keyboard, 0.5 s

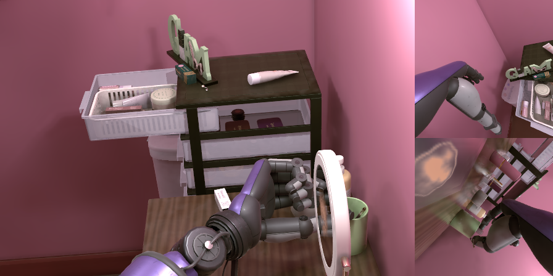R 193 771 1043, 99 2 13, -13 6 99, 7, tips 41 54 218, 37 111 219, 10 62 126, -16 58 117, -34 58 109. L -348 422 1642, 0 100 0, -70 0 -72, 168, tips 26 19 216, 37 -182 218, 7 -183 219, -22 -184 213, -49 -181 180. Camera 765, -4 50 87, 100 9 0

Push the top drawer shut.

R> x3 thumb -1 1 -1 index -1 -1 0
